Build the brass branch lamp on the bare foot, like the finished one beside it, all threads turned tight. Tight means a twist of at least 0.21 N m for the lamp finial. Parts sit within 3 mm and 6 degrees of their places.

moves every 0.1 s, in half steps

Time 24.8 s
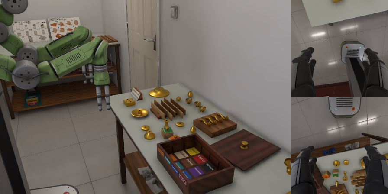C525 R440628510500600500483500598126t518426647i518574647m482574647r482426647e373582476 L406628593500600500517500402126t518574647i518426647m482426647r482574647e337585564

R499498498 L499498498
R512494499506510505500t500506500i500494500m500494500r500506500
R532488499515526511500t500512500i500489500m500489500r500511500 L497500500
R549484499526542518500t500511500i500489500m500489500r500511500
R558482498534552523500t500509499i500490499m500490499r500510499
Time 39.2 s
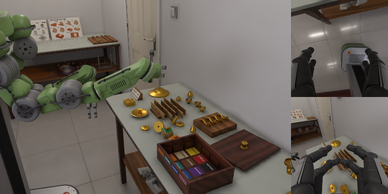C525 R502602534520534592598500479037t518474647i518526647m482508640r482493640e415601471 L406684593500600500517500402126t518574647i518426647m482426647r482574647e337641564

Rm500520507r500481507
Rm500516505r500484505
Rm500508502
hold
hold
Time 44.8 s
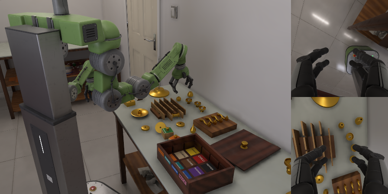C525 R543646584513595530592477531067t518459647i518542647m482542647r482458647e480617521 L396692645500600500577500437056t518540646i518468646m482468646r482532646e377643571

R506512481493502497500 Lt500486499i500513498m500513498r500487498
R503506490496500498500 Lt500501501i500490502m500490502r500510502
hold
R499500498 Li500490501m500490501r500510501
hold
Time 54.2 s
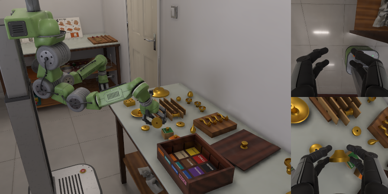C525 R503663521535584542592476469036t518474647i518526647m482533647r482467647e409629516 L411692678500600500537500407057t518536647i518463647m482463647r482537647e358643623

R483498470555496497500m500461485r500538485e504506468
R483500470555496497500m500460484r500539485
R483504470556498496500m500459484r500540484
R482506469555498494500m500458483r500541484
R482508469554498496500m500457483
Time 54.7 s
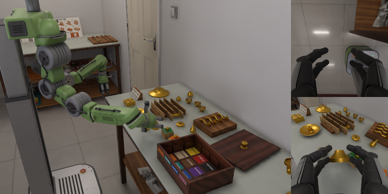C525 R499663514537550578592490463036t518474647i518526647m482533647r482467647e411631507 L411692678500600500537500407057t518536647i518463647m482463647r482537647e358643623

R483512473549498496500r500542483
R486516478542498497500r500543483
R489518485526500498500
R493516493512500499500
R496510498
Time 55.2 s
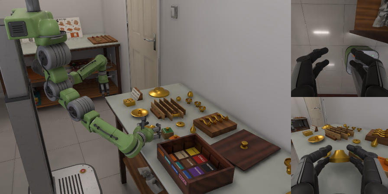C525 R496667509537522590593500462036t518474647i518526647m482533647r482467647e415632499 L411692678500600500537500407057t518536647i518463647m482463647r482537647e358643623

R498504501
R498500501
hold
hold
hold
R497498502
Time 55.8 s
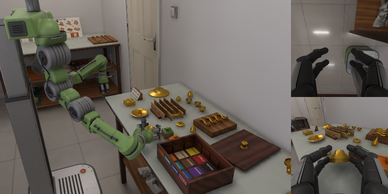C525 R496668509537522590593500462036t518474647i518526647m482533647r482467647e415633499 L411692678500600500537500407057t518536647i518463647m482463647r482537647e358643623

R499502506
R499504508
R499506506
R498508501
R498506497
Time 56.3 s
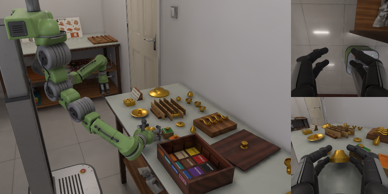C525 R496670510537522590593500463036t518474647i518526647m482533647r482467647e415633500 L411692678500600500537500407057t518536647i518463647m482463647r482537647e358643623

R495504494498500501500
R494504492
R494502492496500501500
R494502492494500502500
R494502492494500502500
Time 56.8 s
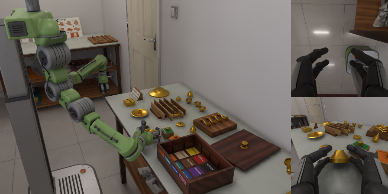C525 R495672508536526590593500462036t518474647i518526647m482533647r482467647e415633499 L411692678500600500537500407057t518536647i518463647m482463647r482537647e358643623

R493502493494500502500
R495504494492500503500
R495506494492500503500
R495506494492500503500
R495506496494500502500
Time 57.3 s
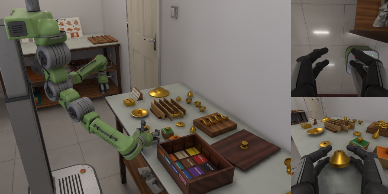C525 R494673506536532588593500462036t518474647i518526647m482533647r482467647e415633499 L411692678500600500537500407057t518536647i518463647m482463647r482537647e358643623

R496506498496500501500
R498504497
R498502497498500501500
hold
hold
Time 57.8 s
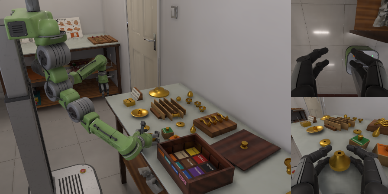C525 R494674505535534587593500462036t518474647i518526647m482533647r482467647e415633498 L411692678500600500537500407057t518536647i518463647m482463647r482537647e358643624

hold
hold
hold
R498498504
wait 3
R498500501t500493500i500506500m500463485r500537485
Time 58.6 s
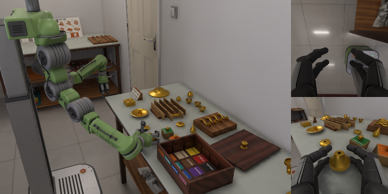C525 R494674505535534587593500462037t518474647i518526647m482533647r482467647e415633499 L411692678500600500537500407057t518536647i518463647m482463647r482537647e358643623

R498502501t500488500i500512500m500469488r500531488
Rt500486500i500515500m500473490r500527490
Rm500475491r500525491
R498496497m500476492r500523492
R496492491i500502500m500478493r500522493
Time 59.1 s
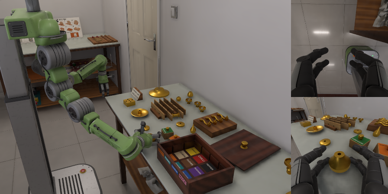C525 R494675505535534587593500463067t518459647i518542647m482533646r482467646e415633499 L411692678500600500537500407057t518536647i518463647m482463647r482537647e358643623

R495490489m500480494r500520494
R496490491m500481495r500519495
R496492495m500483495r500517495
Rm500484496r500516496
Rm500486497r500514497
Rm500488497r500513497
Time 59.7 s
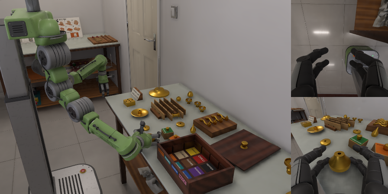C525 R493674503535534587593500462068t518458647i518542647m482533645r482467645e415633498 L411692678500600500537500407057t518536647i518463647m482463647r482537647e358643623

Rm500489498r500511498
Rm500491499r500509499
Rm500492499r500508499
Rm500493499r500506499
Rm500495500r500505500
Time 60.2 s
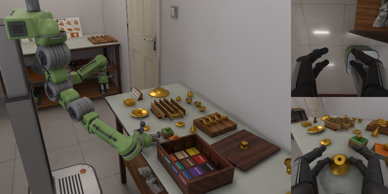C525 R493673503535534587593500462068t518458647i518542647m482531645r482468645e415633498 L411692678500600500537500407057t518536647i518463647m482463647r482537647e358643623

Rm500497500r500503500
Rm500504501r500497501
Rm500506501r500495501
Rm500508501r500492501
Rm500508500r500492500
Rt500498500i500501500m500507500r500492500
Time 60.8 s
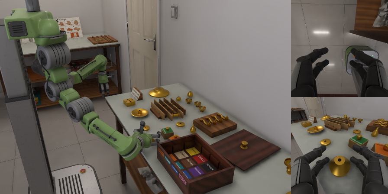C525 R493674503535534587593500462068t518458647i518542647m482538647r482462647e415632498 L411692678500600500537500407057t518536647i518463647m482463647r482537647e358643623

Ri500502500m500505500r500494500
Rt500498500
Rm500502500
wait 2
R497498500t500501500i500498500m500498500r500502500
R496500495t500507499i500490499m500490499r500510499
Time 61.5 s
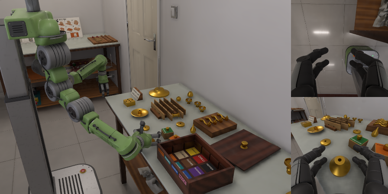C525 R493673503535534587593500462070t518457647i518542647m482543647r482457647e415632498 L411692678500600500537500407057t518536647i518463647m482463647r482537647e358643623

R496500491t500502500i500498500m500498500r500502500
R495500489i500501500m500501500r500499500
R495500489i500504500
R495500489m500502500r500498500
R495500494
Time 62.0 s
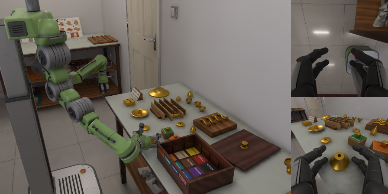C525 R492674500535534587593500462067t518458647i518542646m482541646r482459646e415632496 L411692678500600500537500407057t518536647i518463647m482463647r482537647e358643623

R496502498
R498504501
R498504501
R498504501
R497502500
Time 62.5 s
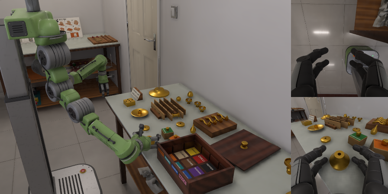C525 R492675500535534587593500462067t518458647i518542646m482541646r482458646e415632496 L411692678500600500537500407057t518536647i518463647m482463647r482537647e358643623

R497504500
R498498501
hold
hold
R499498498
hold
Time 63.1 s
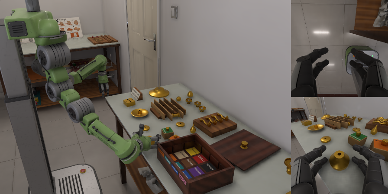C525 R492675500535534587593500462067t518458647i518542646m482542646r482458646e416632496 L411692678500600500537500407057t518536647i518463647m482463647r482537647e358643624

hold
Rt500505500i500495500m500495500r500505500
Rt500511500i500489500m500489500r500511500
Rt500512500i500488500m500488500r500512500
Rt500507500i500493500m500493500r500507500
Rt500503499i500494499m500492499r500509499
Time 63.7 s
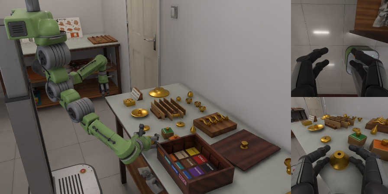C525 R492675500535534587593500462045t518470647i518531647m482534647r482464647e416632496 L411692678500600500537500407057t518536647i518463647m482463647r482537647e358643623

Rt500511496i500482494m500478494r500523494
Rt500520492i500470488m500465487r500536487
Rt500520492i500471488m500462485r500540485
Rt500511496i500484494r500539486
Rt500485507i500522510m500493500r500508500
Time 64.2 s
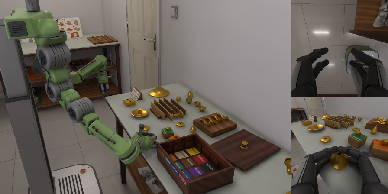C525 R492675500535534587593500462000t518490639i518502636m482533646r482466646e416632496 L411692678500600500537500407057t518536647i518463647m482463647r482537647e358643624

Rm500492500r500509500
Rm500491500r500511500
Rm500488500r500513499
Rm500487499r500515498
Rm500485498r500516498
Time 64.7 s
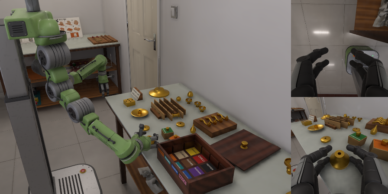C525 R492675500535534587593500462036t518474646i518526647m482534648r482466648e416632496 L411692678500600500537500407057t518536647i518463647m482463647r482537647e358643623

Rm500484497r500517497
Rm500482497r500519497
Rm500481496r500520496
Rm500479496r500521496
Rm500478495r500522495
Rm500477494r500523494
R497492500m500475494r500525494
R497474500m500474493r500526493
R505448511m500473492r500527492
R518422531m500472492r500528492
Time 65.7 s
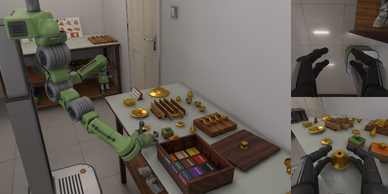C525 R493670501535534587593500462036t518474646i518526647m482534648r482467648e415631497 L411692678500600500537500407057t518536647i518463647m482463647r482537647e358643623

R532412554502498499500m500471491r500529491
R541418574502496499500m500470490r500530490
R550428585m500469490r500531490
R551436591m500468489r500532489
R549440595m500466488r500533488
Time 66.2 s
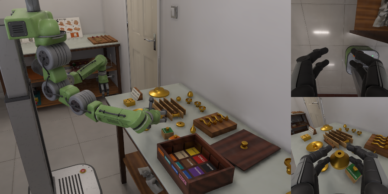C525 R505650520534534588593500464036t518474646i518526647m482533648r482467648e417626505 L411692678500600500537500407057t518536647i518463647m482463647r482537647e358643623

R545442599m500465488r500534488
R540444602500502500500m500464487r500535487
R536444605500504500500m500463486r500536486
R532446605500504497500r500537486
R528450606500506497500m500461485r500538485
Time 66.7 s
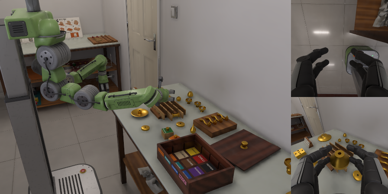C525 R516636548535534587593500463036t518474646i518526647m482533648r482467648e421624513 L411692678500600500537500407057t518536647i518463647m482463647r482537647e358643623

R523450610502506499500m500460484r500539484
R517450611502506499500r500540484
R511448611500508500500m500459484
R505448612500508500500m500458483r500541483
R500450612500508497500r500542483
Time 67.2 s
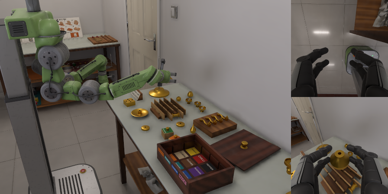C525 R522623578540535585591501458036t518474646i518526647m482533648r482467647e422621523 L411692678500600500537500407057t518536647i518463647m482463647r482537647e358643623

R492450612500508497500m500457483
R485450612502506499500
R478450610502506499500
R473450609500506500500
R468450610500504500500
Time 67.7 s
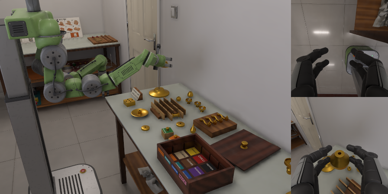C525 R518611609545534583588500452036t518474646i518526647m482533648r482467647e422617534 L411692678500600500537500407057t518536647i518463647m482463647r482537647e358643623

R468454610502504499500
R476464609
R483474606
R491482596
R498492578499502498500
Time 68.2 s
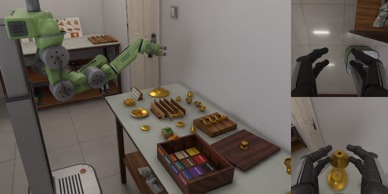C525 R513603638546534582587500451036t518474646i518526647m482533648r482467647e425611548 L411692678500600500537500407057t518536647i518463647m482463647r482537647e358643623

R501496556
R501498536
R502498516
R501496504
hold
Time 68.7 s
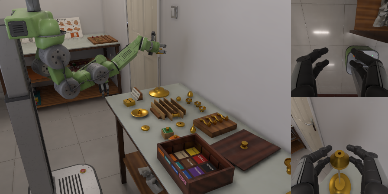C525 R514603648547534581587500450036t518474646i518526647m482533648r482467647e427609553 L411692678500600500537500407057t518536647i518463647m482463647r482537647e358643623

hold
hold
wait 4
R495500496
R491504494
R488504494
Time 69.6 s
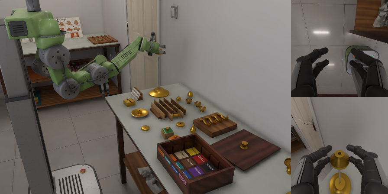C525 R513604647547534581587499450036t518474646i518526647m482533648r482467647e426610553 L411692678500600500537500407057t518536647i518463647m482463647r482537647e358643623

R490506493
R494512495
R498518497
R498516497
R498512497
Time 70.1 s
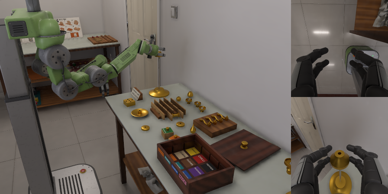C525 R513608647547534581587500450036t518474646i518526647m482533648r482467647e425612552 L411692678500600500537500407057t518536647i518463647m482463647r482537647e358643623

R498508497
R498506497
R498502497
hold
hold
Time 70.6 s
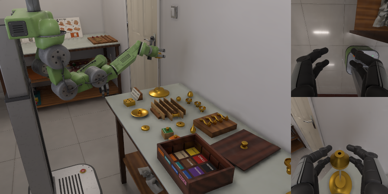C525 R512610647547534581587499450036t518474646i518526647m482533648r482467647e425613551 L411692678500600500537500407057t518536647i518463647m482463647r482537647e358643623

R499520498
R497542500
R496556498
R498556497
R499564498
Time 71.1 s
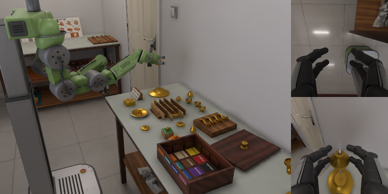C525 R513623647547534581587499450036t518474646i518526647m482533648r482467647e423618550 L411692678500600500537500407057t518536647i518463647m482463647r482537647e358643623

R499560498
R497560500
R497562500
R498562497
R499562498
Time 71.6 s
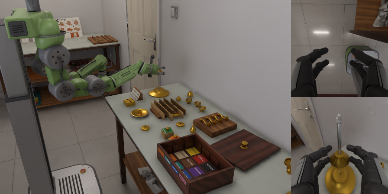C525 R512640647547534581587500450036t518474646i518526647m482533648r482467647e422625549 L411692678500600500537500407057t518536647i518463647m482463647r482537647e358643623

R499560498
R497558500
R497560500
R499560498
R499562498
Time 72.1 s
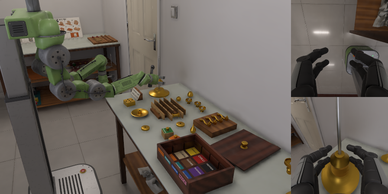C525 R513657647547534581587499450036t518474646i518526647m482533648r482467647e421631549 L411692678500600500537500407057t518536647i518463647m482463647r482537647e358643623

R499556498
R499542498
R496526498
R497508500
R499500498
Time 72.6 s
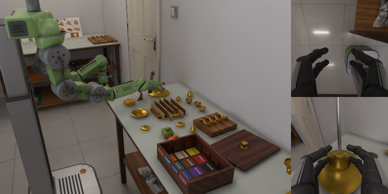C525 R512666647547534581587500450036t518474646i518526647m482533648r482467647e422634549 L411692678500600500537500407057t518536647i518463647m482463647r482537647e358643623

hold
hold
Rt500493500i500507500m500463485r500536485
Rt500487500i500513500m500469488r500531488
Rt500485500i500516500m500474490r500526490
Ri500511500m500475491r500524491
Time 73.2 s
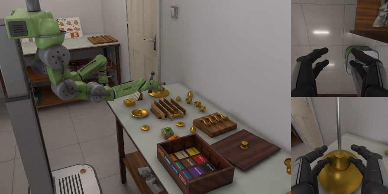C525 R513666647547534581587500450063t518460647i518539647m482534646r482467646e422634550 L411692678500600500537500407057t518536647i518463647m482463647r482537647e358643623

Rm500477492r500522492
Rm500478493r500521493
Rm500480494r500519494
Rm500482495r500517495
Rm500483495r500516496
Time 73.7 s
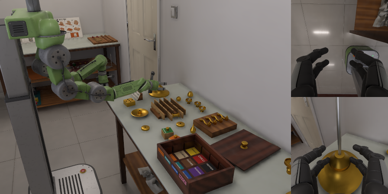C525 R513666647547534581587499450069t518457646i518542647m482534646r482467645e422634550 L411692678500600500537500407057t518536647i518463647m482463647r482537647e358643623

Rm500485496r500514497
Rm500486497r500512498
Rm500488497r500510498
Rm500489498r500509499
Rm500491498r500507499
Rm500493499r500506500
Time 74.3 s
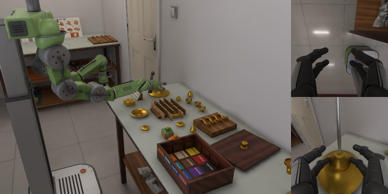C525 R513666647547534581587499450069t518457646i518542647m482534645r482466646e422634550 L411692678500600500537500407057t518536647i518463647m482463647r482537647e358643623

R498498497m500494499r500504500
Rm500496500r500503500
Rm500499500r500501500
Rm500501501r500499500
Rm500502501r500497500
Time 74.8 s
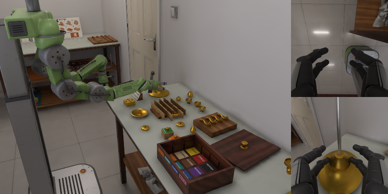C525 R513665647547534581587499450069t518457646i518542647m482535646r482465646e422634549 L411692678500600500537500407057t518536647i518463647m482463647r482537647e358643623

Rm500503501r500496500
Rm500504500r500495500
Rm500505500r500494500
Rm500506500
hold
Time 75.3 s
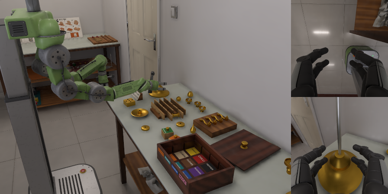C525 R512666647547534581587499450069t518457646i518542647m482541647r482458646e422634549 L411692678500600500537500407057t518536647i518463647m482463647r482537647e358643623

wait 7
R498498497
hold
hold
hold
R483486470t500501500i500499500m500499500 L524480485500516497500
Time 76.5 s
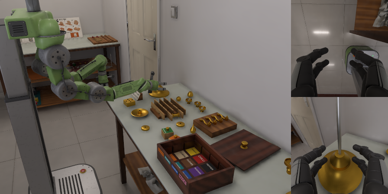C525 R512666647547534581587499450069t518457646i518542647m482543647r482458646e422634549 L411692678500600500537500407057t518536647i518463647m482463647r482537647e358643623

R469472441501500502500 L550460471501534494500
R463456418502500503500 L568444458503548493500
R467438410506500505500 L580438450503558490500
R486420416510502510500 L584436446503566488500
R506406426512502513500 L584436446503570488500
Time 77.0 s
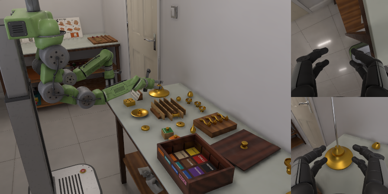C525 R505652627546533582586505449068t518458647i518542647m482542647r482458646e409635536 L429678667507600501492501400057t518536647i518463647m482463647r482537647e365639625

R517398435513502515500 L582440446503570488500
R523394439512500513500 L579444445506570488500
R524394438513498511500 L574448441506570488500
R522392435514498509500 L570452439505570486500
R519396431513498508500 L566456437507570485500
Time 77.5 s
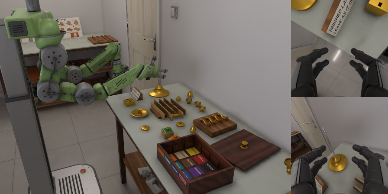C525 R510625610543528586584521451068t518458647i518542647m482542647r482458646e413628532 L451663652518598498433510427057t518536647i518463647m482463647r482537647e375634625

R515400429510498507500 L563460434509570486500
R510404426508498504500 L561464431509570486500
R508406423507496500500e532480479 L556470427509570486500e522496496
R503412416503496498500 L552472425510568483500
R497418411500496497500 L550476422511568482500
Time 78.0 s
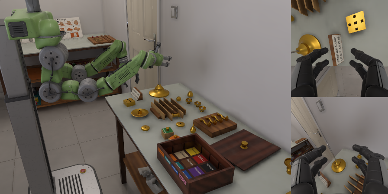C525 R513599589540523589585527455067t518458647i518542647m482542647r482458646e420620526 L467655632527596492405526485057t518536647i518463647m482463647r482537647e384632622

R489424407498496494500 L546478420511568482500
R483434401497496492500 L540482419513568481500
R475450394494498492500 L538486416513568481500
R467466390491500491500 L535490413515568479500
R460488391489500491500 L533490412515568479500
